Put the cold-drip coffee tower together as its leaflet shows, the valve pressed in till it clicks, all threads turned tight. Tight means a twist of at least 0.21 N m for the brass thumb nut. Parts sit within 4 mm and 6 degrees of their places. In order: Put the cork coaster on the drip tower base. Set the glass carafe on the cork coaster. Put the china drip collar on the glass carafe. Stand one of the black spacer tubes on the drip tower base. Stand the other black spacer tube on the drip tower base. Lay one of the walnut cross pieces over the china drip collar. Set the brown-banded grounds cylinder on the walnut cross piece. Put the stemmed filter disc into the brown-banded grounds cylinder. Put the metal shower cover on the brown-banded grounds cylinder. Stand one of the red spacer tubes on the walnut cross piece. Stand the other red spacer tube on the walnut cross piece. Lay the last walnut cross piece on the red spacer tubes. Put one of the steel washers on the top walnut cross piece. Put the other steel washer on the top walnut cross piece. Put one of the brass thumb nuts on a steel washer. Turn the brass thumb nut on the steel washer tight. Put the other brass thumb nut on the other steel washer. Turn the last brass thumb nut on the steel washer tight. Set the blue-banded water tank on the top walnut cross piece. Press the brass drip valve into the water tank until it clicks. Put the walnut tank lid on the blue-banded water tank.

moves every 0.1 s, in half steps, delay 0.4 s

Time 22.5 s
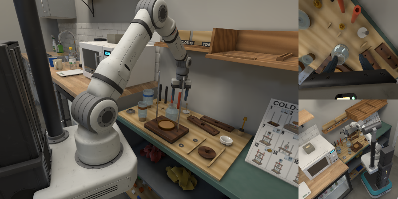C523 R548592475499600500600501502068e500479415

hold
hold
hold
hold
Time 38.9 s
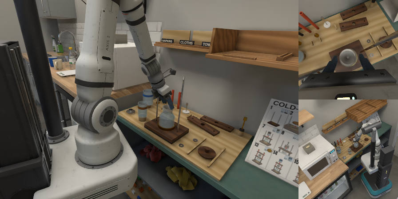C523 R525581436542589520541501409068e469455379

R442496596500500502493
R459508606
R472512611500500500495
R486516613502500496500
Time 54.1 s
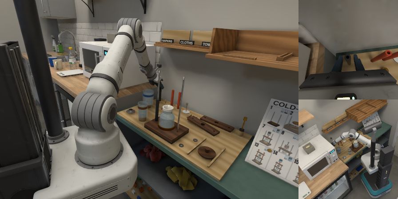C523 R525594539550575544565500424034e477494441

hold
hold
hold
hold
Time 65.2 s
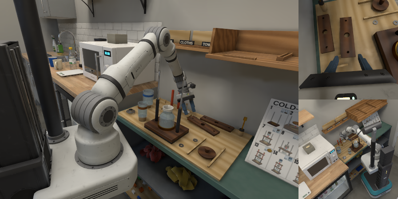C523 R567610467530585458419500441062e507502433

R507516493
R512532485500502498500
R515538480
R512530483
hold
R502506498
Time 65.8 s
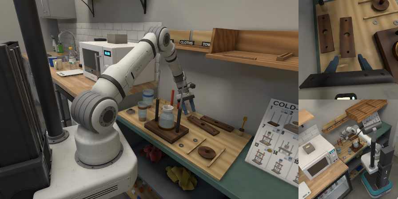C523 R567612467530585458419500441062e508503433

R500500500
R498500500500500500482
hold
hold
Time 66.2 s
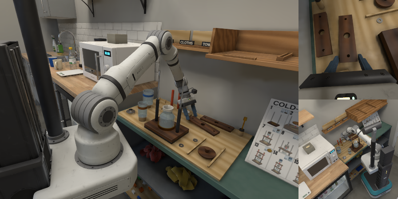C523 R570617464531585458419501442062e509505433

hold
hold
hold
hold
hold
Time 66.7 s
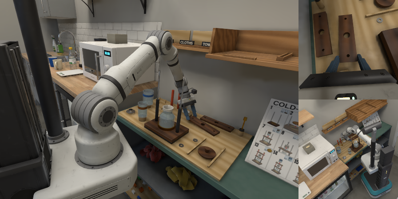C523 R569617464531585458419501442056e509505433

R498478500
R494454497
R478426495
R461414491
R447404490
R439402487
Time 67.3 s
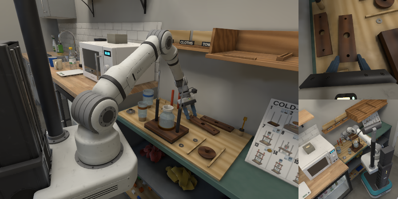C523 R569613464531585458419501442055e508502432

R439400487
R443398487498500500500
R449396488498498500500
R451396488498496500500
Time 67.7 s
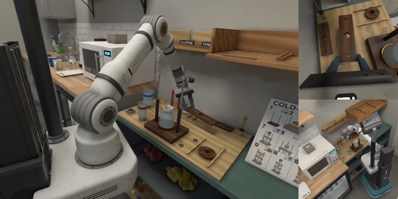C523 R561598462531585458419501442055e502492427

R455394489496492500500
R457392489496492498500
R457392491494490497500
R451394490494490497500
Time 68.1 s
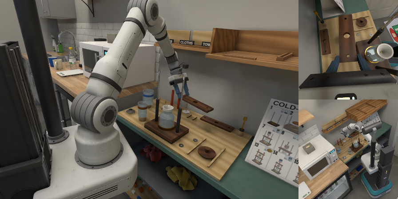C523 R550577460532585458419501441055e492478419

R445400489496492498500
R439404489496492498500
R427414485
R417428486496494500500
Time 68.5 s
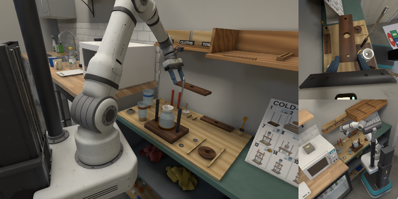C523 R540553457536583458424501435055e480466406

R411454485
R415478486
R437506488
R461522493
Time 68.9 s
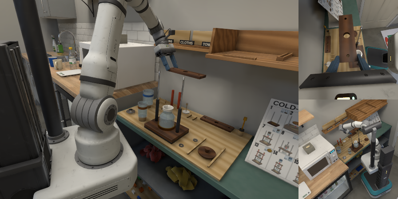C523 R526536454539582459427501431055e470460396

R484522498
hold
hold
hold
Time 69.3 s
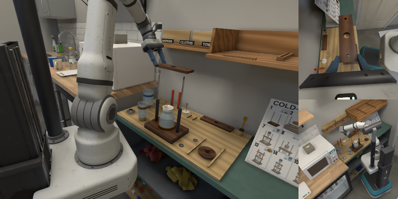C523 R513534452540582459428500431055e466457391

hold
hold
hold
R500502500500500498500
R500506500
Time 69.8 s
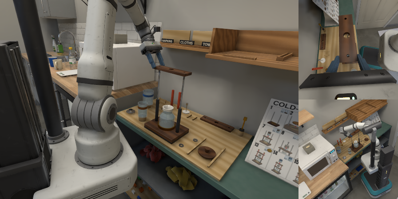C523 R512537452539582458428500431055e465458391

R498508500
R500510500
R500510500
R500510500
R500506500
hold
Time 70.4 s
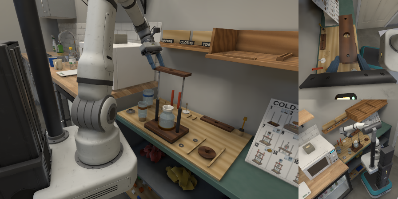C523 R512538452540582459428501431055e465458391

R500500500
hold
hold
R500520500
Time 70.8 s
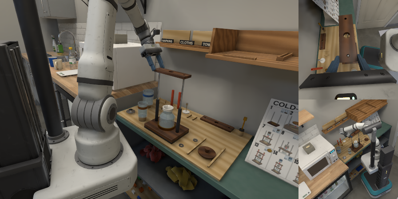C523 R512540452540582459428501431055e465458392

R500544500
R500574500
R498592502
R498606500
R498610502502500500500
R498602502
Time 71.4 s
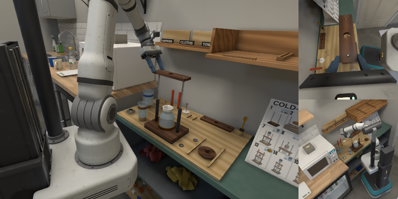C523 R512544452540582459428501431055e466458393

R498586502
R498564502
R498544502
R498522502
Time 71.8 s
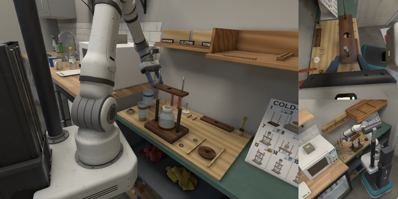C523 R512564452540582458427501431055e468462402

hold
hold
R500500500500500500500
hold
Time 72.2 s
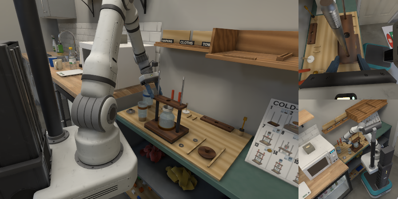C523 R512579451540582459427501431055e470466411

hold
hold
R500500500500500500512
hold
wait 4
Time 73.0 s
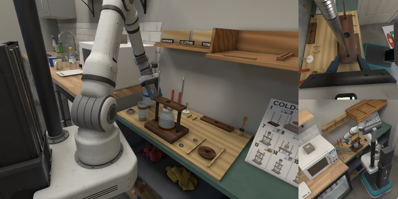C523 R512579451540582459427501431058e470466411

hold
R484480512504500502500
R467466526505498507506
R441474541514498514500
R426500547520496521507
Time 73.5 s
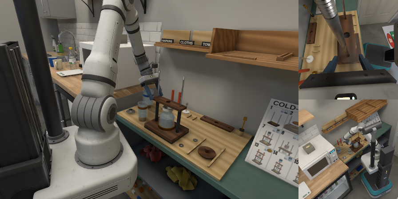C523 R512579451540582459427501431067e470466410

R424528549525496525500
R430546542525496525500
R450554530521496523500
R472552517516496518500
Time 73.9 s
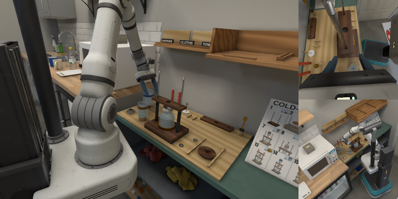C523 R504575457535587465428501431073e468465408

R489534507511498511500
R496514502
hold
hold
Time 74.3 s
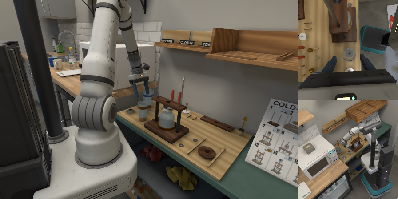C523 R491583464521595479430500428074e466464408

hold
hold
R500500500
hold
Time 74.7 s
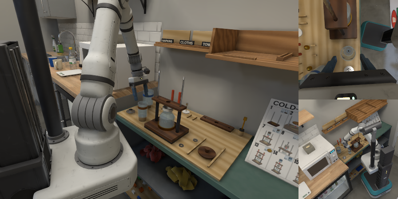C523 R491586465518597482431500428074e466465409

hold
R502514498
R505530495
R507542493
R509542493
R507536493
R505526495
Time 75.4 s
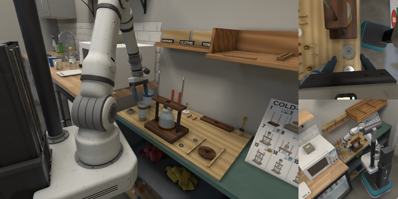C523 R491587465518597482430500428074e467465409

hold
hold
R500500500
R500500500500500500471
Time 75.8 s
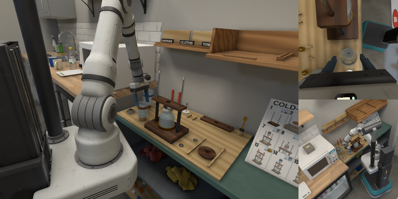C523 R492595463518597482430500428074e468468414

hold
hold
hold
hold
hold
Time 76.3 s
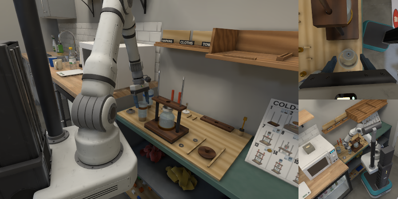C523 R492597463518597482430500428074e469469415

hold
hold
hold
hold
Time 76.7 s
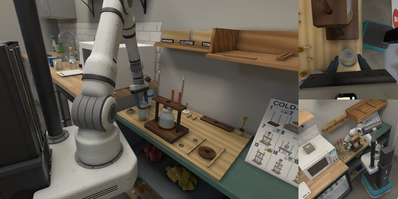C523 R492597463518597482430500428057e469469415

R500480500
R498456496
R496430483
R494418469
R496412451
R500414436
R505416426
R513420425500500502500
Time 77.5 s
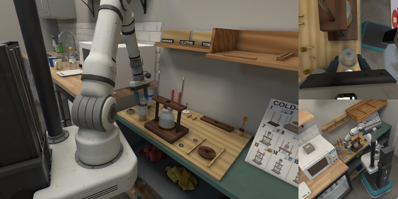C523 R492587461518597482430500428057e467463405

R527422427
R541424430500502500500
R556430440
R571436450
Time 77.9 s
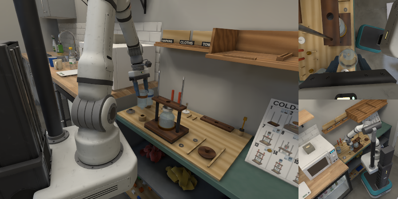C523 R492572450518597483431500428057e464457390

R588448470
R600462488
R598482506496500498500
R585500516
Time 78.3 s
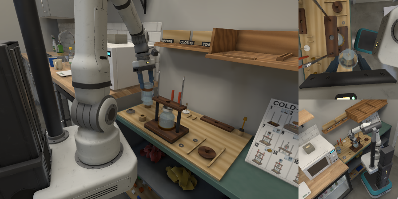C523 R500557437517597483430500428057e461453371

R558518517498500498500
R535526512
R515520506
hold
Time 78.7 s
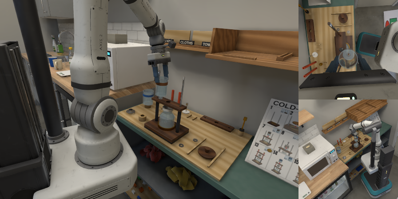C523 R518549434517597483430500429057e463454372

hold
hold
hold
hold
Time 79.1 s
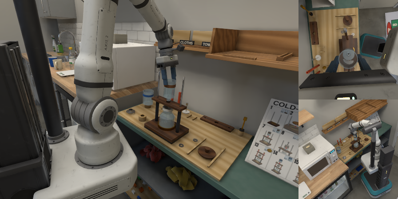C523 R526553436518597482430500429057e468455378

hold
R500502502
R500504504
R500508504
R500510502
R500510500
R500510500
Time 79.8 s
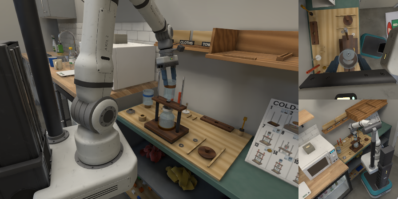C523 R526554436518597482430500429057e468455378

R500510500
R500510500
R500508500
R498508498
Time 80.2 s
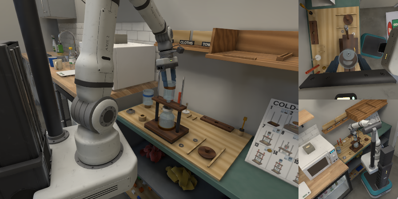C523 R526556437518597482430500429057e469455379

R498510498
R500510500
R500510502
R500508500
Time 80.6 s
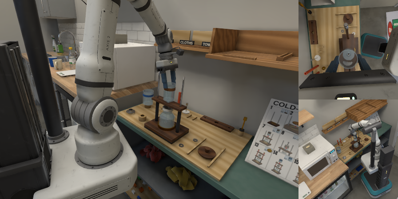C523 R526558437518597482430500429057e470455380

R500506500
hold
R500502500
hold
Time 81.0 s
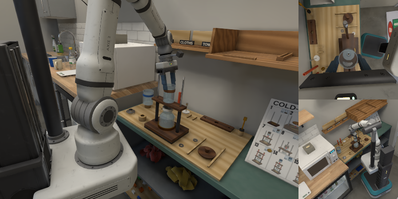C523 R526560437518597482430500429057e470456381

hold
R500498500
hold
hold
R500500500
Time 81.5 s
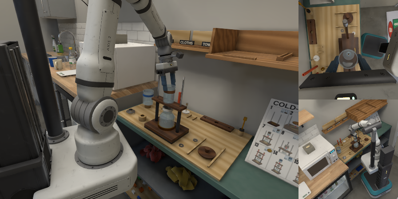C523 R526561437518597482430500429057e470456381

R500500500500500500512
hold
hold
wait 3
R502472500500498500500
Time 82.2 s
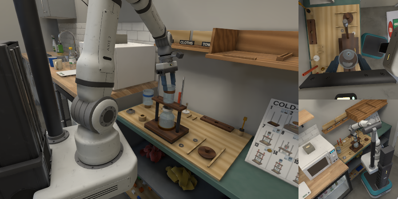C523 R526561437518597482430500429059e470456381

R507444505500494500489
R531432528500482498500
R554446551498472498482
R570478573496464498500
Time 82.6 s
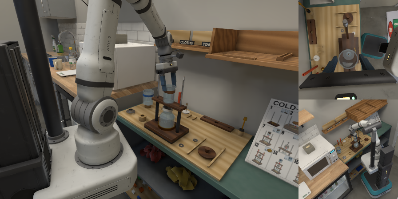C523 R526559437518597482430500428069e470456381

R569504581498462498489
R561530580498460498500
R551544577500460496491
R543558574500460496500
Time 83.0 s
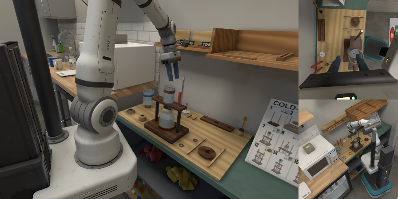C523 R535549446522596485443500418048e473457384

R536562569500460496500
R532568564500460496500
R531572562500460496500
R531574560500460496500
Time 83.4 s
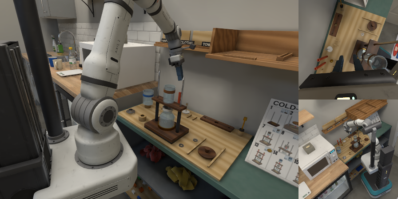C523 R545555460526596490464500407030e479461394

R531576560500460496500
R533578560502460496500
R535582559502462496500
R540582555502464498500
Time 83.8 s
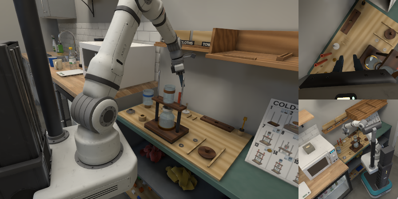C523 R551568473530595497491500400030e486467405

R540580549500466498500
R536568537502472498500
R527556523502478498500
R515532510502488498500
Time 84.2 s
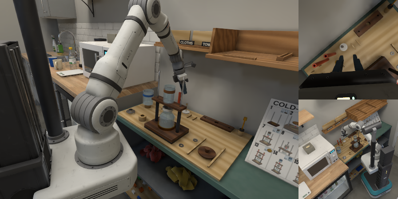C523 R558584485532595506518500402030e493476415

hold
hold
hold
hold
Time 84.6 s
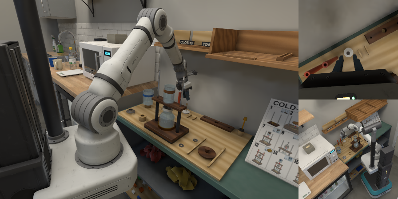C523 R564597491531594512535500406030e501486423

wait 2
R506518503
R511534505
R513542506
R512532503
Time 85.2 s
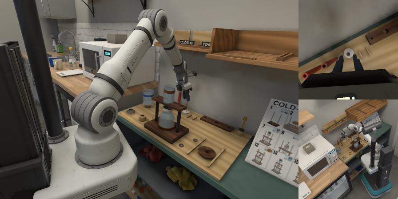C523 R565598491531594513536500407030e501487423

R506518501
hold
hold
R498498500500500500470
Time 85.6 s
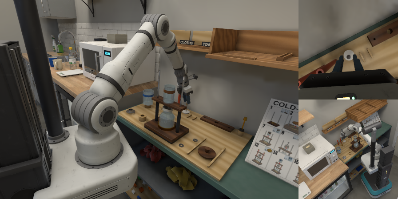C523 R567604492531594512536500407030e504492426

hold
R500500500
hold
hold
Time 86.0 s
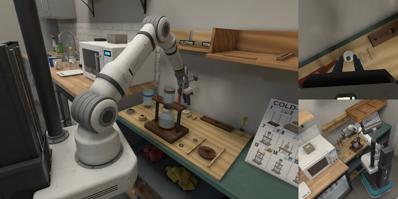C523 R567605493531594512536500407027e505492426

hold
hold
hold
R498480496
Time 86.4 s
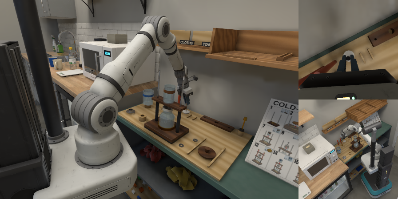C523 R567605493531594513536501407013e505492426

R493458491
R485432478
R472420464
R467410456
R464408451
R462408449500496500500
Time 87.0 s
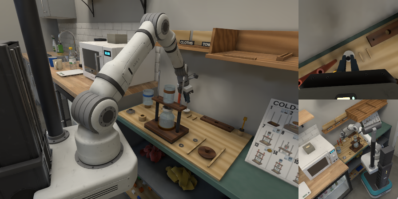C523 R566600491531594513536501407013e503490425

R460410447500492500500
R458410447500484502500
R458410447498476502500
R458412447498470500500
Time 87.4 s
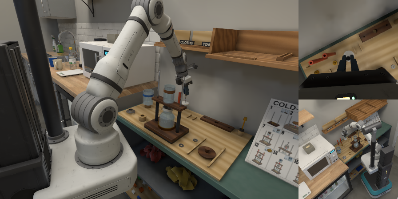C523 R560582483532594513536501407013e496477414

R458412445500468500500
R456414444500468500500
R455416442500472502500
R453420440498482502500
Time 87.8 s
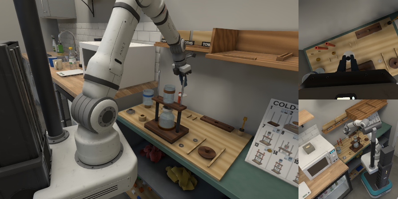C523 R552564472530594517548501412013e486465400

R451422436
R448430431500498500500
R444442427
R444468427
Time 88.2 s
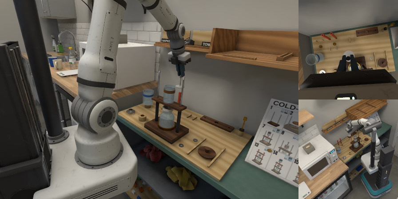C523 R543547460525594523564501423013e474457383

R449496435
R465520453
R479528473
R491520489
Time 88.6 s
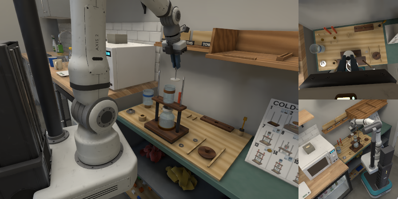C523 R533534446525594524566501425013e461453367

hold
hold
hold
hold
